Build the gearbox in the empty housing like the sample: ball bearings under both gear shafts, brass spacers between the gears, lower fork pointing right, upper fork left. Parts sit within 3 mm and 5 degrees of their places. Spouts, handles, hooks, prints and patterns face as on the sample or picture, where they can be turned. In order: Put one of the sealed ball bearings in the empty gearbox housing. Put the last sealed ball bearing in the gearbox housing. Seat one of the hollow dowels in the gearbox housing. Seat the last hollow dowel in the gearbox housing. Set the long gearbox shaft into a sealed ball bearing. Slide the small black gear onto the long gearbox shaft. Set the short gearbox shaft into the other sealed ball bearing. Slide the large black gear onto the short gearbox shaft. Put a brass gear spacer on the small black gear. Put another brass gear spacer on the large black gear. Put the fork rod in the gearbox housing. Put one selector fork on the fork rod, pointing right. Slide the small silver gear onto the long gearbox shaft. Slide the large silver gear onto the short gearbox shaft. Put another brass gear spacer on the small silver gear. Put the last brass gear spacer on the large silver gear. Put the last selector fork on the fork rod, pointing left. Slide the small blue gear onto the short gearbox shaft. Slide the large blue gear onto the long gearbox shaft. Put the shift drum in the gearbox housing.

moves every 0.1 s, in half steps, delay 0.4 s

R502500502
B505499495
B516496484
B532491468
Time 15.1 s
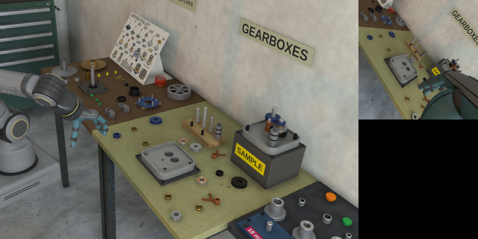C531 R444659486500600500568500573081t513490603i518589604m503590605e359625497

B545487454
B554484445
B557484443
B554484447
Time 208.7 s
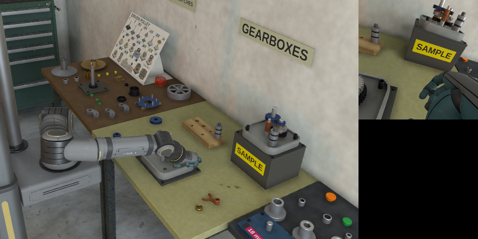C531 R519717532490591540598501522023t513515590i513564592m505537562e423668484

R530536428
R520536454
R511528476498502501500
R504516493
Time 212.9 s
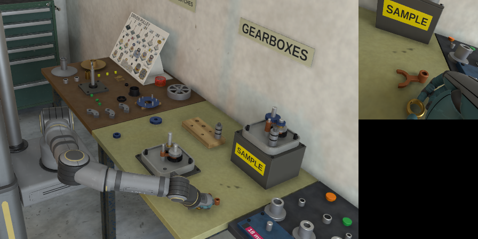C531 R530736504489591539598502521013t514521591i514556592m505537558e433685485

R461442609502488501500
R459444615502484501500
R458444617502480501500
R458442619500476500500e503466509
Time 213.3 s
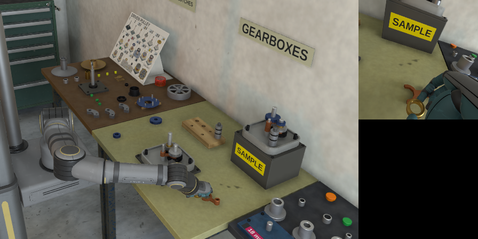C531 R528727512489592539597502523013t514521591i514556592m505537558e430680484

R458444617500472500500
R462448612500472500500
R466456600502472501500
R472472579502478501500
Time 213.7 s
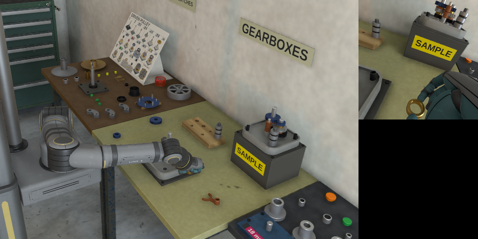C531 R520717531486591538595502531013t514521591i514556592m505537558e427672484

R481494555502484501500
R490508533500490500500
R495510515
hold
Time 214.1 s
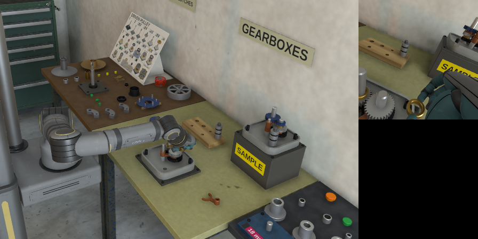C531 R513708551480592535589502547013t514521591i514556592m505537558e430667486

hold
R502500501
hold
R498500508502500499500
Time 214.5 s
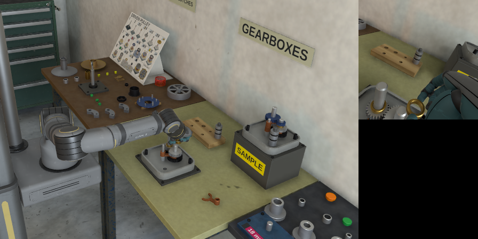C531 R510708558477591533585502553013t514521591i514556592m505537558e432666488

R492504520504500499500e499512496
R488508526506500500500e499512496
R492514519
R498518508
R499520502
R500518500
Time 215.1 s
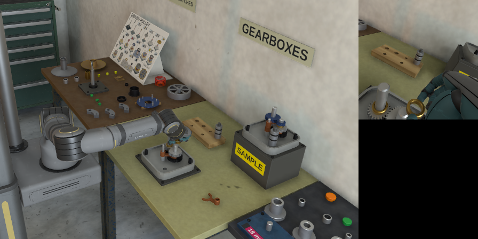C531 R510708559478591534585501553013t514521591i514556592m505537558e432667487

R500516500
R502516501
R502522501
R502526501
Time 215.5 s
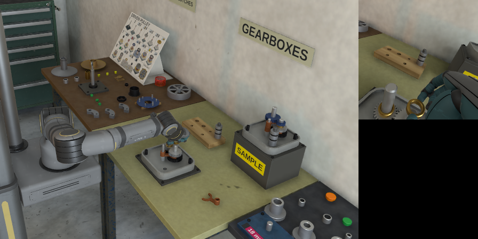C531 R508711562477590536585500553013t514521591i514556592m505537558e432668487

R500532500
R499530502
R501526502
R501516502
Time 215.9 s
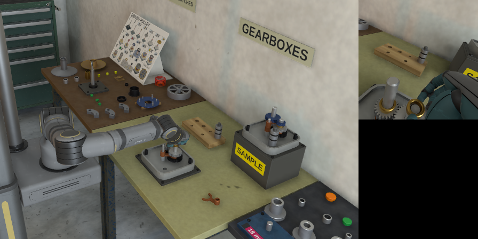C531 R508714562477590536585500553013t514521591i514556592m505537558e432669487

hold
R500502500
hold
hold
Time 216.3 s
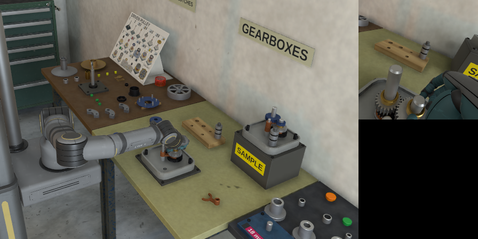C531 R508719562477590536585500553013t514521591i514556592m505537558e433671486

Rt499500500i500499500
Rt500499500i500499500
Ri500501500
Rt500498500i500502500
Rt500497500i500503500
Rt499497500i499504500
Rt499497500i499504500
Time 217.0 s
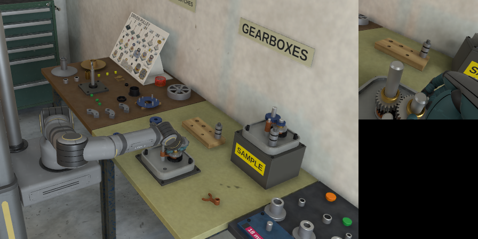C531 R508720562477590536585500553013t514521590i514556592m505537558e433671486

Rt499497500
R502494501
R505480497i500502500
R515470484499500498500t500500501
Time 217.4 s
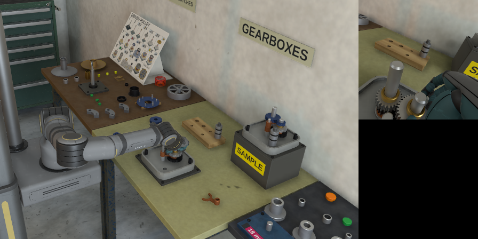C531 R508720562477590536585500553017t514518590i514558591m505537558e433671486

R528466463t500502500m500500502e502504501
R546476437495500496500m500500503e508516500
R561492416491500495500i500499500m500500504
R571506404487500494500
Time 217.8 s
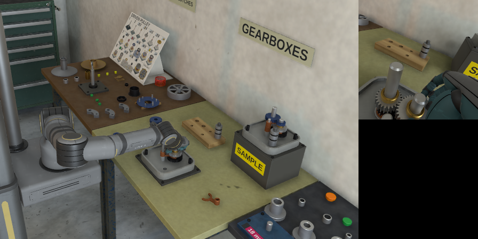C531 R509719561477590536585500553021t514515590i514561591m505537558e433671487

R576514400484500491500
R576516400481500488500
R576518400477500485500e535516517
R574516399476500484500
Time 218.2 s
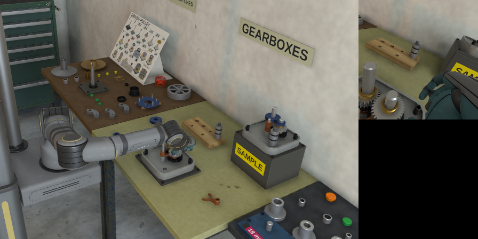C531 R515715552479592534584499554020t514517590i514562591m505537561e434672487

R574516401472500483500
R568518408470502483500
R562520419470502481500
R548524437476500484500
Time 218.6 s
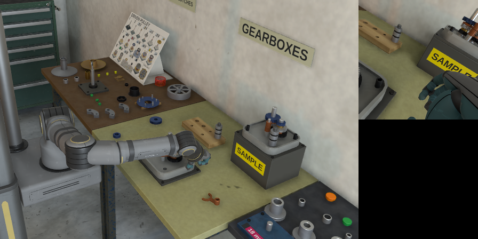C531 R529718534485596524584500554019t514517590i514561591m505537562e439674489

R532528457483500488500
R517524478
R507514492
hold
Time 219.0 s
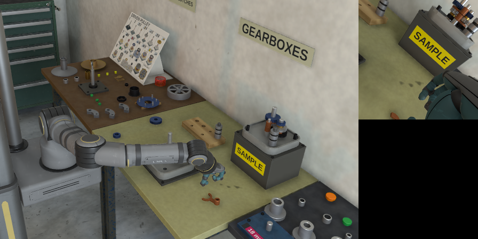C531 R541721517495600508584500554019t514517590i514561591m505537562e445676493

hold
hold
Rt500500501i500501502m500500501
Rt501496507i500507509m499501510
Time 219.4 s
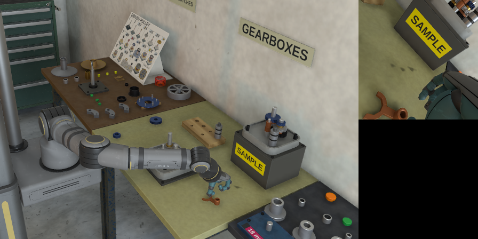C531 R546725510500600501584500554019t514517590i514561591m505537562e447677495

Rt501486513i501517513m499508527
Rt499477512i503524510m499532539
Rt499477506i506519504m501552532
Rm501544516
Rt499493499i504503500m501526503
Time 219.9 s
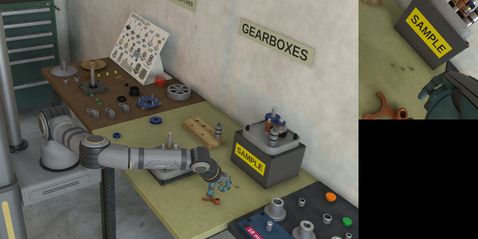C531 R546725511500600500584500554024t514515594i514566598m505536568e447677494

hold
Rm500503499
Re502516499
Ri500501500e499526498
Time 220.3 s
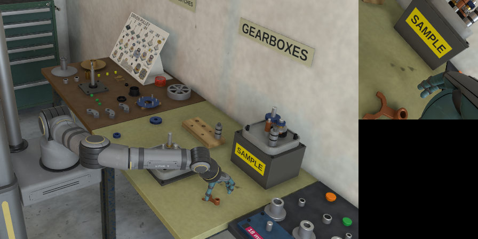C531 R546725511500600500584500554081t513491604i519588604m505584606e447677494

R501500502e501540498
Re501542498
hold
R500500500
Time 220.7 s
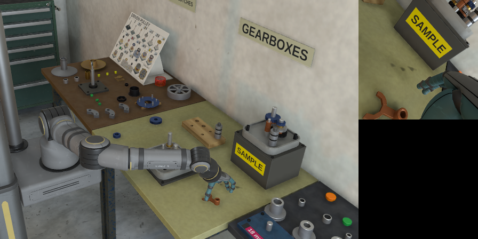C531 R546725511500600500584500554081t513489603i520588605m505589605e447678494

hold
hold
hold
hold
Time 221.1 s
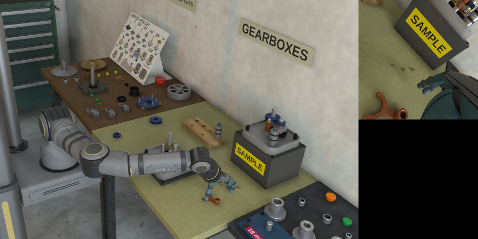C531 R546725511500600500584500554081t513489603i520589604m505589605e447684494

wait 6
R499502502t500510501i500492501m500494500
R499504502498500499500t500516501i500486501m500488500
R499508502t500515501i500487500m500487500
R499508502t500513500i500489500m500488500
R499508502t500513500i500488500m500488500
R499508502t500512500i500487500m500488500
R502508501t500505500i500495500m500489500
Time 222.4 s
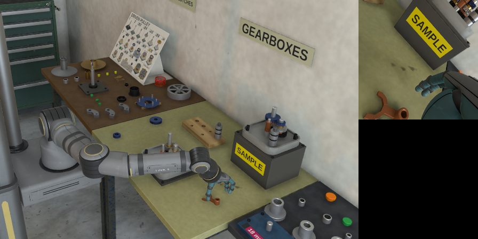C531 R546726511500600500584500554067t513501604i520578606m505581605e447685494

R502508501t500503500i500495500m500495500
R502508501t500499500i500499500m500501500e499512502
R499508502t500504500i499496500m500499500
R499508502t500501500i500499500m500498500
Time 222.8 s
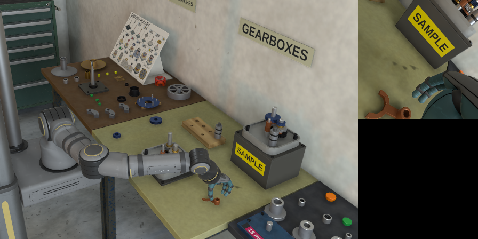C531 R546727511500600500584500554038t513515605i520564605m505567605e447685494

R499510502t500503500i500498500m500498500
R500510500t501508498i500496499m500496499
R500510500t500501500i500501500m500499500
R500508500t500499500i500501500
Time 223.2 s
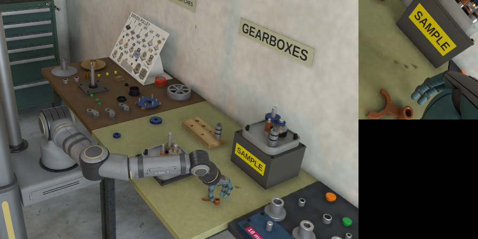C531 R546729511500600500584500554033t513516605i520561605m505564605e447687494

R500508500
R501506502i500501500
R501506502
R501504502
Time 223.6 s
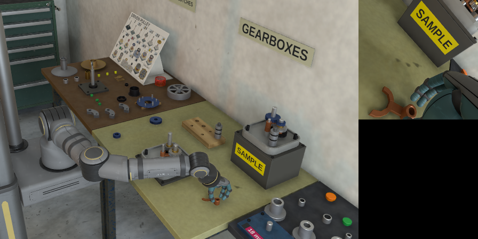C531 R546731511500600500584500554027t513520604i520560605m505561605e447688494

R500504500
hold
hold
hold
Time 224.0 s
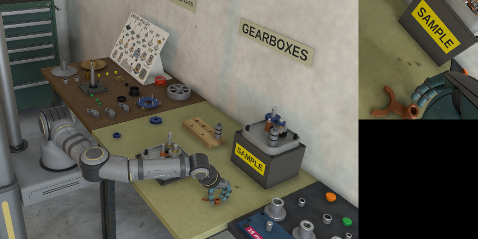C531 R546732511500600500584500554030t513518604i520561605m505561605e447688494

Rt500502500i500498500m500498500
Rt500504500i500495500m500496500
Rt500504500m500496500
Rt500504500i500495500m500496500
Rt500504500i500495500m500496500
Ri500495500m500496500
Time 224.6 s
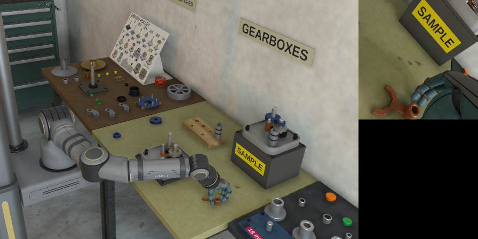C531 R546732511500600500584500554030t513518604i520561605m505561605e447688494

Rt500503500i500495500m500496500
Rt500503500i500495500m500496500
Rt500499500i499500500m500495500
Ri500501500m500498500
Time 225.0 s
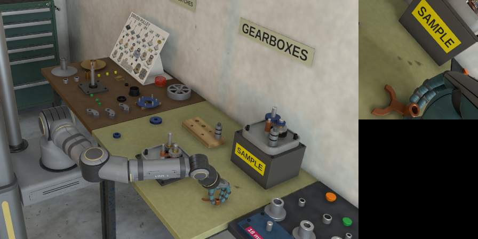C531 R546732511500600500584500554020t513523604i520555605m505556605e447688494

Rt500508498i499495499m500498499
Rt501516495i499492497m500496497
R499498502t501513497i499493498m500497498
R498486501500502500500t501513497i499493498m500496498
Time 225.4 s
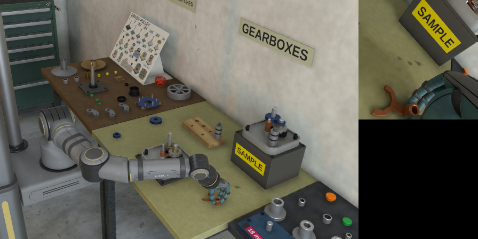C531 R546732511500600500584500554015t513524605i520551606m505551605e447688494

R491470502500504500500t502513496i499493498m500495498
R474452505500512500500
R452442508500522500500i498492497
R429442514500534500500e421458451
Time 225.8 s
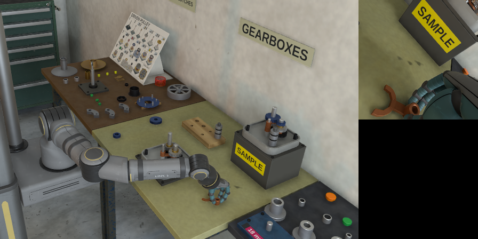C531 R546732511500600500584500554013t513525604i520551605m505551605e447688494

R415448518500542500500t502515495i498491496m500494497e414458453
R413456526502546501500t502517494i498490496m500493497e415450464
R415460533502546501500t502518494m499492497e422446474
R419466538501546502500
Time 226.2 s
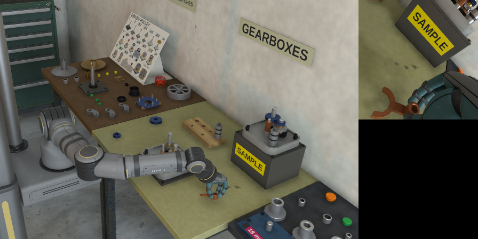C531 R542726511500600499588500548012t513526604i520551606m505551605e442684490

R425464542501546502500
R429464548501546502500
R434464551500546500500e472444510
R441464557500546500500e487446515
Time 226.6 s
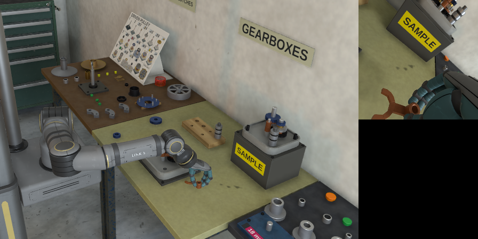C531 R527717515501600499597499523012t513526604i520550605m505551605e427676483

R446464561500548500500e502448521
R451462565501548502500
R456464570501548502500
R462462576501546502500
